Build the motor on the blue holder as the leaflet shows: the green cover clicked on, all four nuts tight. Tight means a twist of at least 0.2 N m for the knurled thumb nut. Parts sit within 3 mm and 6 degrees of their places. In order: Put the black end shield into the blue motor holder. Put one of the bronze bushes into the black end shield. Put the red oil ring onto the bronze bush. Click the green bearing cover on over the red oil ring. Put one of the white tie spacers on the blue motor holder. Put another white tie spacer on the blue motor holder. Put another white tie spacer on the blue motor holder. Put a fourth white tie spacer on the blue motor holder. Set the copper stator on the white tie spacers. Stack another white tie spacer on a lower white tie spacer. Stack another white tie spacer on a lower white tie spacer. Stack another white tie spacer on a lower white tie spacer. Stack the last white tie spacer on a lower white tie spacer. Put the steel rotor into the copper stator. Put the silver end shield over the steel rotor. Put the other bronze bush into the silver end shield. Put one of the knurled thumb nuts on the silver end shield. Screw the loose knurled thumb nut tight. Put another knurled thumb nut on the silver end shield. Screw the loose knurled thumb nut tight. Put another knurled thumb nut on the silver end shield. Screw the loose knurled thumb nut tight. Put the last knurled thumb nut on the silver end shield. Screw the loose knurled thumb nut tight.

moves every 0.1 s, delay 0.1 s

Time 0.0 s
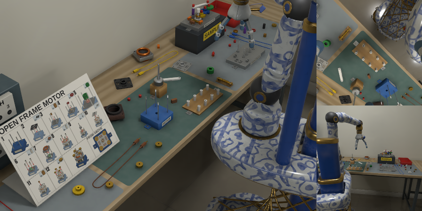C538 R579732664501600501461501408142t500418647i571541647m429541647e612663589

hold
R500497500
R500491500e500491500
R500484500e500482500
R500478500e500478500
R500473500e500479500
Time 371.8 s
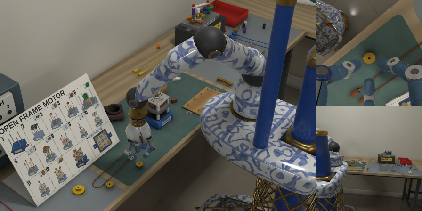C538 R483794558500600500404500527030t500477646i520511646m480512646e538671547

R499530501
R499530501
R500521501
R500511501500500501500
hold
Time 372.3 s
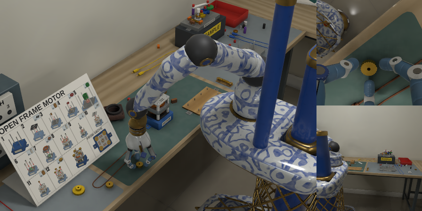C538 R483806559501600500404500527037t500473646i523513646m477513646e532679547

R500500500
hold
hold
R501499500
R502499499
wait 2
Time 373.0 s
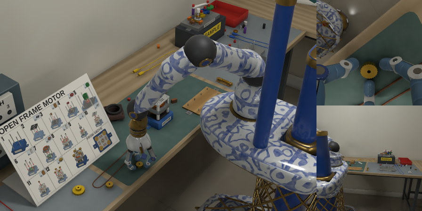C538 R484807558500600500404500527037t500473646i523513646m477513646e532678547

hold
Rt500504500i496498500m504498500
hold
Rt500504500m504498500
Rt500504500i496498500m504497500
Rt500504500i496498500m504497500
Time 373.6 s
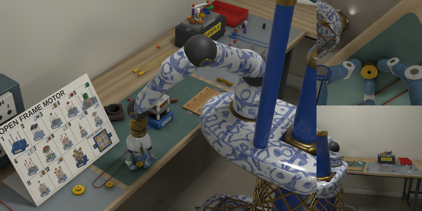C538 R484807558500600500404500527028t500478646i519511646m481511647e532678547

Rt500504500i496498500m504497500
Rt500504500i496498500m504498500
Rt500504500i496497500m501500500
Rt500504498i495497497m506497497
Rt500508496i489493494m512493493
Ri489493493
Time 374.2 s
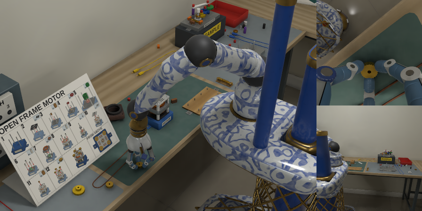C538 R484807558500600500404500527019t500482646i515509646m485509646e532678547

hold
R500493500
R500482500t500508496i490494495m511494495
R501469503
R502459508
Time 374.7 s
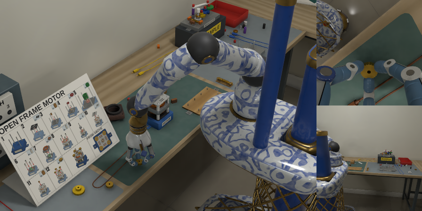C538 R484799559500600500404500527019t500482646i515509646m485508646e536673548

R502456517t500509496i488493494m512494494e520474511
R502458526500499499500t500510495i487493493m514493493e517476515
R503461533t500512495i485492492m515492492e514478519
R503466539e511480521
R503471543e508483522
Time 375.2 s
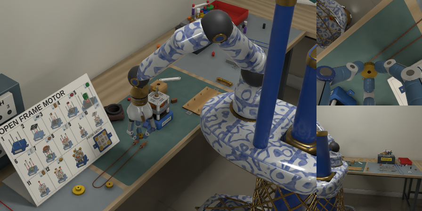C538 R485777573500600500404500526018t500483646i515509646m485508646e545660557

R503474546500499500500e506486522
R504477547e504488522
R503480548
R503482549
R503484550
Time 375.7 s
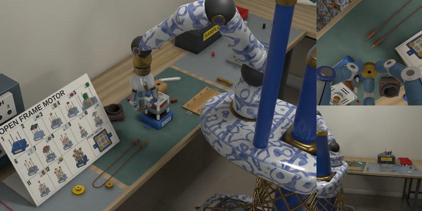C538 R487765599500600499403500525018t500483646i515509646m485508646e546654570

R504487550501499500500
R504490550
R503500543
R502516533e481511510
R500526519
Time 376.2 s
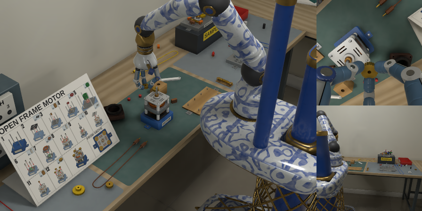C538 R489764623500600499403500524018t500483646i515509646m485508646e541655580

R500528508
R501521502
R500510500
R500502499
hold
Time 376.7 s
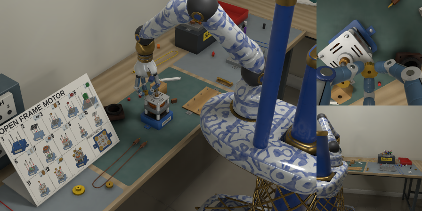C538 R489773626500600500403500524018t500483646i515509646m485508646e535659582

hold
R500500500
R500502501i485490492
R500504501
R500505501
R500505501
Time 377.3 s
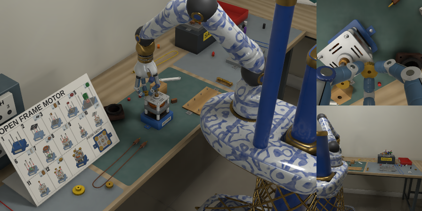C538 R489774626500600500403500524018t500483646i515509646m485508646e534660582

R500504500t500507496i490494494m510495495
R500504500
R500505500t500508496
R500504500i490494495
hold
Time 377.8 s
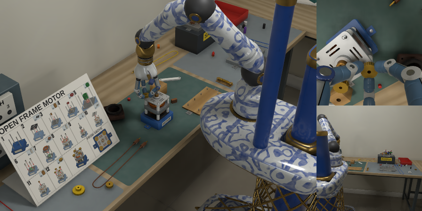C538 R489777626500600500403500524019t500482646i515509646m485508646e533661582

Rt500509496i488493494m511494495
Rt500511496i486492493m513493494
Rt500512495i485492492m514492493
R500501500500510500500
R500501500500528500500t500512494
R500501500500540500500e493508485
R500501500500544500500
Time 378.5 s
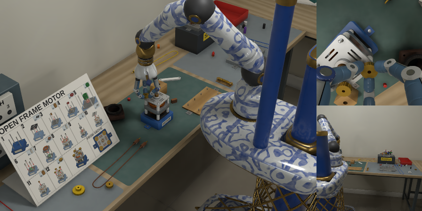C538 R489777626500600500413500550018t500483646i515508646m486508646e532662579

R500501499500545500500
R500502500499546499500
R499502500499546499500e492513485
R499501500500545500500
R499501499500535500500
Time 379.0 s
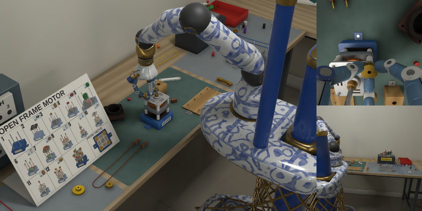C538 R489777626500600500480500598018t500483646i515509646m485508646e529667571

R499502500500517500500
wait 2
R499501500t500508496i488494494m511494494
Rt500503499i496498498m504498498
R499500500t500499500i501500500m499500500
Rt500499500i501501500m499500500
R500499500t500498500i501501500m499501500
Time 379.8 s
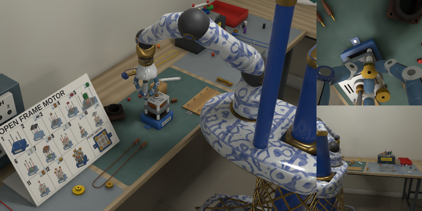C538 R489777626500600500504500600022t500481646i516510646m483509646e528668570

R500498500i501501500m499501500
R499492500
R499487500i501500500
R500490499m499500500
Rt500499500i501500500m498501500
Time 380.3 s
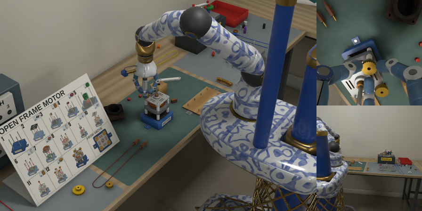C538 R489773626500600500503500600024t500480646i517510646m483510646e530667570

Rt500498500i501501500
Rt500498501i501501501
R500500500500496499500t500501501i499499501m503499500e498502499
R499499500500476496500t500504500i497498500m504498500e496502503
R498497500499455492500t500505500i496497500m504498500
R498498501497446490500t500505500i495497500m504498500
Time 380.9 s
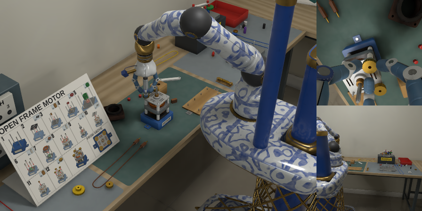C538 R488772625504600500479500598022t500481646i517510647m484509647e529667571

R499499501496444491500t500502499i496498498m504498498e495501513
R499500500494444494500t500512495i485492492m516491492
R500500500493445497500t500502499i497498499m503498499
R500499501492445499500t500509496i489494494m510494494
R500499500491444500500t500496503i506503504m494504504e507491517
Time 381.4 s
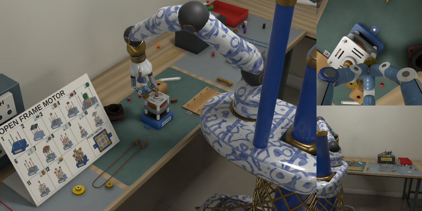C538 R488772626516599502405514529002t500489644i508504643m493504643e530664580

R500500500491444500500t500496503
R501500500492445499500
R501499500492444499500
R500499500491444499500i501501500e505495515
R500500500491444499500
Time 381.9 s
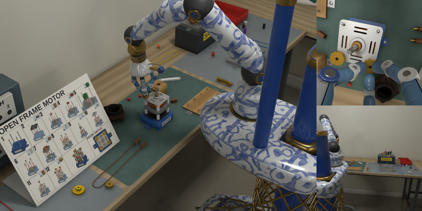C538 R488772626515599502431512429012t500486647i513507647m488507647e533660589

R500500500492445499500
R500502501492444499500
R500505501492452500500e501500512
R500507500498492500500
R501508499505535500500
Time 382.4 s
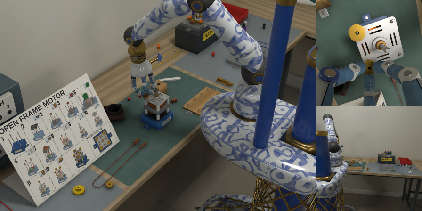C538 R488774626515599502515499401013t500486647i513507646m488507646e534659595

R501507500508554501500
R501506501509559501500e492507482
R502505501509559500500m495500503e491508480
R502504500509558499500m494500504e491509482
R502504500509559499500m493500505e491510482
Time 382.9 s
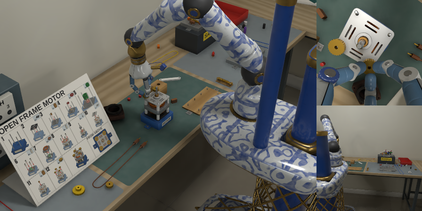C538 R488774625514599502434511426011t500486647i513507646m492507644e532661588

R502504501509559500500m491499505e491510481
R502504501509559500500m488500506e491511481
R502504501509559500500m486500506e491513481
R502504500508559500500m484500507e491514481
R501504500508558500500m483500507e490515481
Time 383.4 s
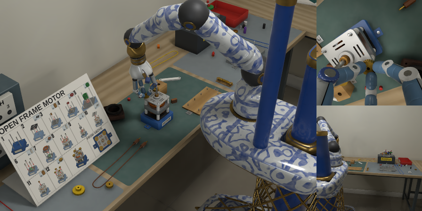C538 R488774626515599502408513538009t500486647i513507646m494507644e527667577

R502504500509558500500m482500507e490516481
R502505499509558500500m482501506e491517481
R501505499508558500500e491518482
R501504499508559500500m485504505e491519482
R501501499508559501500m490504504e493518482
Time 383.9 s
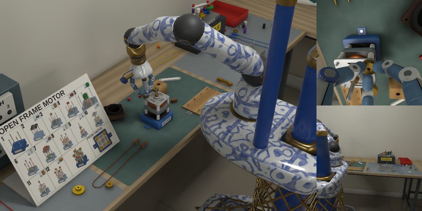C538 R488774626515599502480501598013t500486647i513507646m485505647e524674568

R500496500508550501500t500499500m507501498
R500494499502511500500t500499500i499500500m508497496
R501493499495468500500m506497497
R501495501492448500500e508481515
R500498501491443500500e508484515
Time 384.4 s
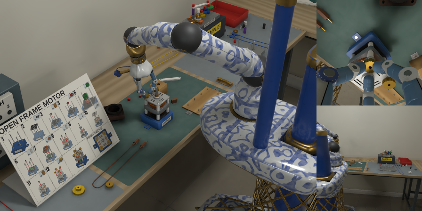C538 R488772626515599502508497600014t500485647i513507646m486507647e524674567

R500499500491443499500
R500499500492443499500
R500499501492443500500
R500499500491444500500e507488517
R500499500491444499500
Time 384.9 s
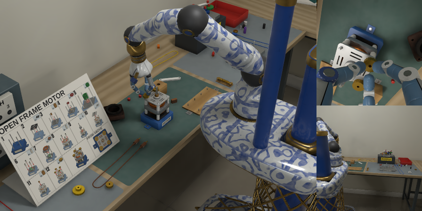C538 R488772626515599502421511561013t500485647i513507646m487507647e528667575

R500500501492444499500
R501500501492444499500
R501500500491443499500e506492516
R500499500491442499500
R500500500491443500500
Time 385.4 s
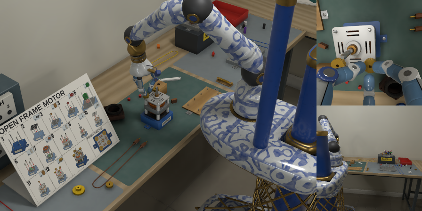C538 R488772625516599502416514447013t500485647i513507646m487507647e532661587

R500500500491444500500
R501500501491443499500e504496514
R500502501492443499500
R500505500493451499500
R500507500498492500500
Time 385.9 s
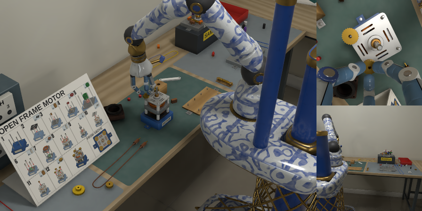C538 R488773626515599502506501400013t500485647i513507646m487507647e534659595

R500508499505534501500
R501507500508554501500e492507483
R502505501509558500500m496500502e491508480
R502505501509559500500m495500503e491509481
R502505500509559500500m494500504e491509482
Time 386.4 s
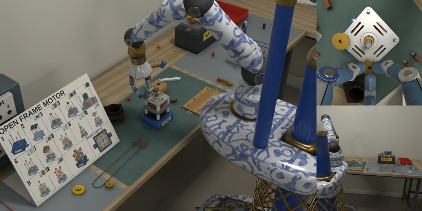C538 R488775625515599502442510419011t500485647i513507646m491507644e532661588

R502504500509559500500m493500505e491510482
R501504501508558500500m491500505e491511482
R501504501508559500500m488500506e491512481
R501504501509559500500m486501507e491513481
R501504500509559500500m484501507e491514480
